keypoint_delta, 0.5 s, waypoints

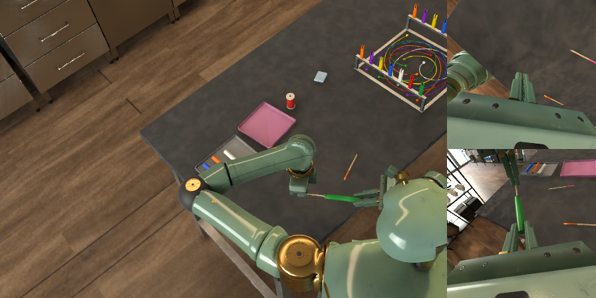R 189 1294 695, -84 50 19, 22 0 97, 14. L 30 1286 731, 0 100 0, 22 0 98, 3. Camera 1399, -13 81 57, 99 16 0

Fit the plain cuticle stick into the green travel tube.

R500500500503500513497500486 L550499488500501495502501504
